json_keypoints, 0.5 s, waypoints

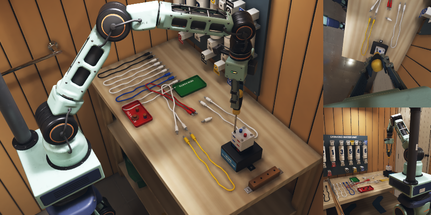R 575 -180 1153, 0 0 -100, 84 54 0, 28. Base. Camera -26 -881 2037, 30 65 -70, 86 -50 -9
{"arm": {"points": [575.0, -180.0, 1273.1, 554.7, -193.0, 1153.1, 595.0, -167.1, 1153.0]}, "base": [0.0, 0.0, 0.000]}

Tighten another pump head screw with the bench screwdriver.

{"arm": {"points": [574.4, -180.9, 1283.1, 567.0, -186.1, 1163.0, 583.1, -174.3, 1163.1]}}
